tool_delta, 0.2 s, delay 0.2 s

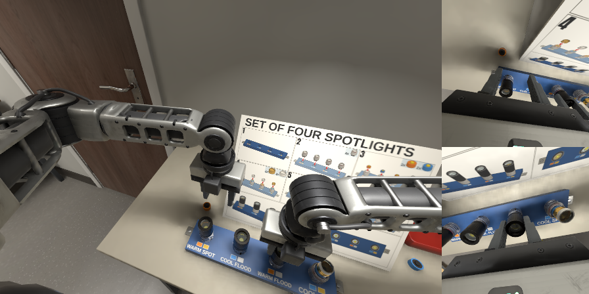R 133 434 135, 0 100 0, 95 0 -32, 35. L -6 396 250, 0 100 0, 95 0 -32, 54. Base. Camera 508, 0 67 74, 100 0 0

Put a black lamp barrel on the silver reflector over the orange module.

R500500502500500500515 L500500500500500500500 B500500500
